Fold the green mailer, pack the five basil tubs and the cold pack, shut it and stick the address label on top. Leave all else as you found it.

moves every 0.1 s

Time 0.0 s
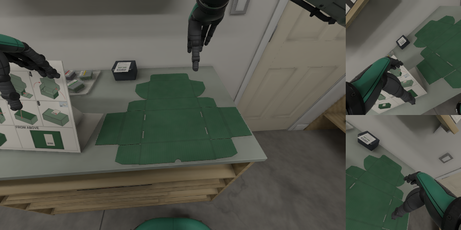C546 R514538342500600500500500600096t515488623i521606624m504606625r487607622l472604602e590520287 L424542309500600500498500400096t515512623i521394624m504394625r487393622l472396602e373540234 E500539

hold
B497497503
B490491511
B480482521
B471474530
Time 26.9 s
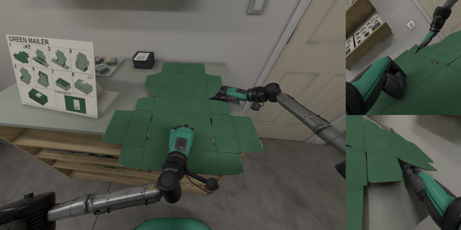C546 R564614375475594522428467561028t556604574i527643595m504650607r483645597l460623585e603566270 L515605320517572567482570430000t521456580i516445626m506456574r490459566l478461560e418595255 E500539

Ri500501500 L500514501i502512497
L499514502i502513496
Ri500501500 L499515502
Ri500500501
Li503515495
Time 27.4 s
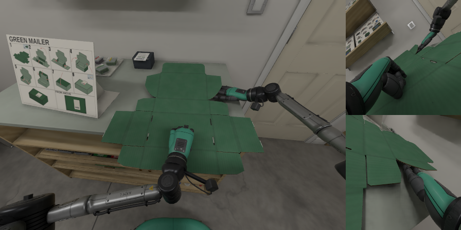C546 R564614375475594522428467561028t556604574i527643596m504650607r483645597l460623585e603566270 L515606320518571568483570431000t521455580i516443627m506456574r490459566l478461560e418595255 E500539

Ri500500501 Lt500501501i503516494
Li503517494
R500498501500498501500 L500515502i503519493
R498491501502494503500i500501499 L500516502t500502501
R496482499504489505500 L500517502i503520493
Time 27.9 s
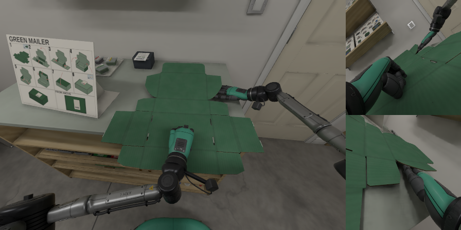C546 R564612375473594522427465558028t555603575i526643598m504650607r483645597l460623585e603566271 L515605320518571568483570431000t521455580i517444627m506456574r490459566l478461560e418595254 E500539

R494472495504482506500t499501499i501502498 Li502519493
R493466489502477506500i500501499e495487514
R491465480500475504500t503500498i500499500e499484511
R491469472499477501500t505500497
R492475464499482499500
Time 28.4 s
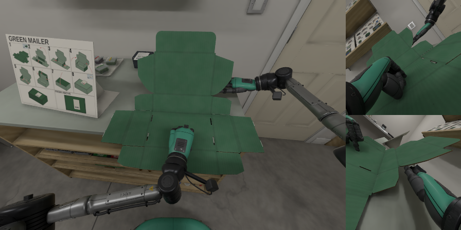C546 R559596366460591513413458526027t551605576i527643597m504650607r483645597l460623585e602561274 L515605320518571568483570431000t521456580i516444627m506456574r490459566l478461560e418595254 E500539

R493484458499487497500t506500497
R494494455498490496500t506499498 Lt499502501
R494502454498491495500
R494511456498489494500t506498499
R494517460499488494500e514496481
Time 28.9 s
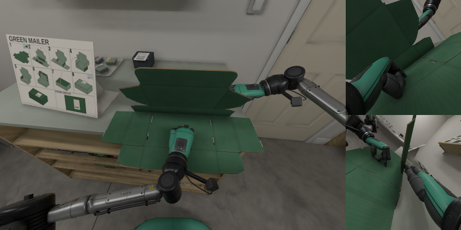C546 R556593342466594504406466509026t554605573i527643596m504650607r483645597l460623585e614560261 L515605320518572567483569430000t521455580i516444627m506456574r490459566l478461560e418595255 E500539

R495519470499490495500t506498500 L499517503t500503502
R497515481499493497500
R499508494t503498501
R501499507499501501500 Lt499504502
R504489523500506503500t504497502
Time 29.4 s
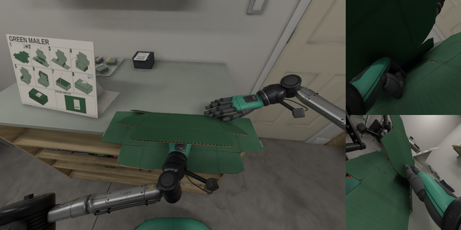C546 R555598334470595500405470500027t557604572i527643596m504650606r483645597l460623585e616560258 L515605320518572567483569430000t521455580i516444627m506456574r490459566l478461560e418595255 E500539

R506483537501510505500
R507484547501511507500t502498502
R509491551501511507500
R513499548501511505500
R520503537501510503500t500500501 Lt500504503
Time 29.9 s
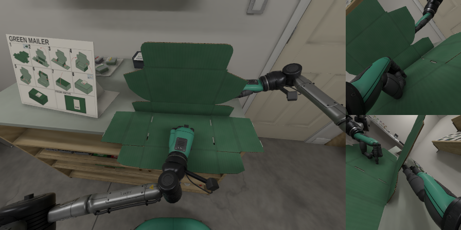C546 R559592355460592507410460517030t559602575i527643596m504650606r483645597l460623585e607561269 L515605320517572567483569430000t521455580i516444627m506456574r490459566l478461560e419595255 E500539

R531504520501512502500t499500500e503495499
R540503506501515500500t500500499
R541501496500518498500t497502499 Lt499505503
R536498491499521496500 Li503519493
R531496489497524494500
